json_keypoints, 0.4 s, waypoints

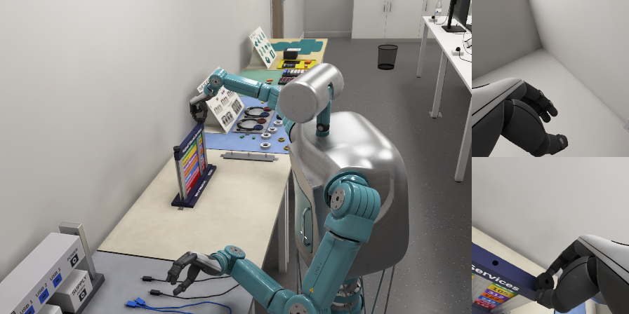R 417 -727 271, 2 1 -100, 83 -56 1, 11, tips 14 28 124, 15 64 125, 7 44 63. L 541 236 221, 70 70 -17, -13 -12 -98, 32, tips 14 -23 125, 21 -70 125, 4 -70 125. Base. Camera 445 1057 1005, -9 -88 -47, -99 13 -6
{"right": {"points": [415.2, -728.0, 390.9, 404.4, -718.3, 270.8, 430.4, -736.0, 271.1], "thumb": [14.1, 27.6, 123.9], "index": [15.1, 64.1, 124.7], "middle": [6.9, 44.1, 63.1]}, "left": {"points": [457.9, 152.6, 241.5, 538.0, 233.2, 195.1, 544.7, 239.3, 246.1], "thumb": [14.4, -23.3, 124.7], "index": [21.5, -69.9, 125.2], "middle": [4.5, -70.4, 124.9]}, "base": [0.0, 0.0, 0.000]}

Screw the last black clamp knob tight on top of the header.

{"right": {"points": [416.1, -728.5, 388.0, 410.7, -721.0, 267.9, 424.5, -735.5, 268.0], "thumb": [17.0, 46.3, 117.9], "index": [17.7, 46.5, 118.9], "middle": [6.8, 44.1, 63.0]}, "left": {"points": [458.5, 151.9, 241.4, 538.5, 232.6, 194.8, 545.3, 238.6, 246.1], "thumb": [14.5, -23.2, 124.7], "index": [21.4, -69.9, 125.2], "middle": [4.5, -70.5, 124.9]}, "base": [0.1, 0.0, 0.000]}
